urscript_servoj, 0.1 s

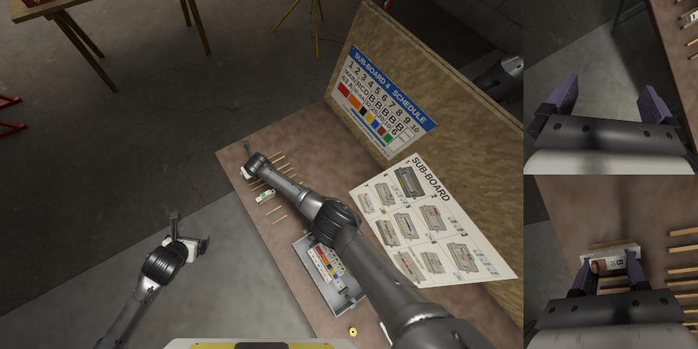R joints 40 -2 -66 47 30 -53 20, 557 46 57, 29 17 -94, 50 -86 0, 45. L joints -29 27 -16 134 5 -74 23, 264 234 174, 42 -6 -90, -13 -99 0, 94. Torso joints 648. Base. Head 0 69. Camera 216 0 891, 36 0 -93, 0 -100 0
servoj([0.6958, -0.0422, -1.1569, 0.8117, 0.5323, -0.9239, 0.3483]) # right
rq_move(134) # right
servoj([-0.5062, 0.4770, -0.2727, 2.3470, 0.0942, -1.2944, 0.3991]) # left
rq_move(0) # left
set_torso([0.648])
set_base([0.000, 0.000, 0.0000])
set_head([0.0007, 1.2017])

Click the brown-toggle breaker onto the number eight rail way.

servoj([0.6982, -0.0191, -1.1531, 0.8788, 0.5272, -0.9705, 0.3670]) # right
rq_move(175) # right
servoj([-0.5048, 0.4761, -0.2736, 2.3466, 0.0938, -1.2950, 0.3991]) # left
set_base([0.000, 0.000, -0.0002])
